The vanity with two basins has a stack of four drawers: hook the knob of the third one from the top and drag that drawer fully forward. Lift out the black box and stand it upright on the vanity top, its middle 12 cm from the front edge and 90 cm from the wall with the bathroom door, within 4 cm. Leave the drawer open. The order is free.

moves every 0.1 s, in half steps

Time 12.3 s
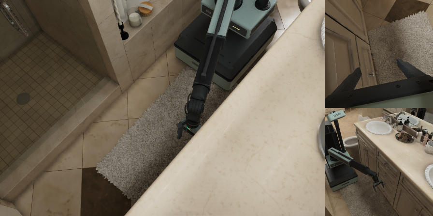C564 R511877379488593466425514565110e526814426

R553500466
R548500473
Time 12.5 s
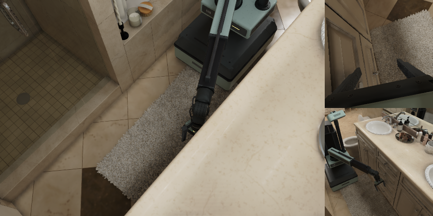C564 R516877375488593466425514565110e530814423

R540500485
R529500503
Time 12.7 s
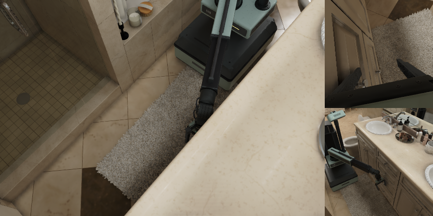C564 R520877374488593466425514565110e534814421

R521500513
R514500515
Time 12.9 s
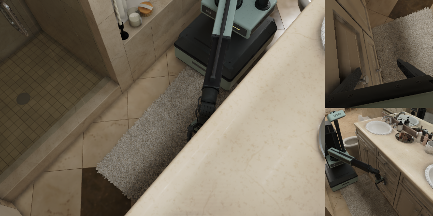C564 R522877376488593466425514565110e536814423

R509500511
R505500506
